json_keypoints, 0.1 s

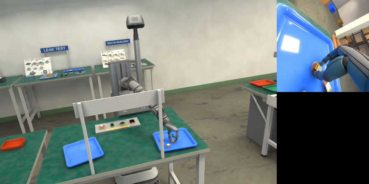R 668 182 20, 15 -12 -98, 66 75 1, 10, tips 13 23 105, 13 55 105, 6 36 62. Base. Camera 1732 -243 777, -92 19 -34, 24 97 -9
{"arm": {"points": [650.6, 195.7, 137.9, 658.6, 170.5, 19.9, 678.2, 192.7, 20.2], "thumb": [13.1, 23.4, 104.6], "index": [12.7, 54.9, 105.4], "middle": [5.7, 36.4, 62.2]}, "base": [0.0, 0.0, 0.000]}

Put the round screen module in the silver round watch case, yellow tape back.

{"arm": {"points": [651.1, 195.5, 136.4, 662.4, 173.9, 18.5, 675.6, 188.9, 18.7], "thumb": [12.8, 28.4, 104.2], "index": [13.2, 49.4, 105.0], "middle": [5.7, 36.5, 61.6]}, "base": [0.1, 0.1, 0.000]}
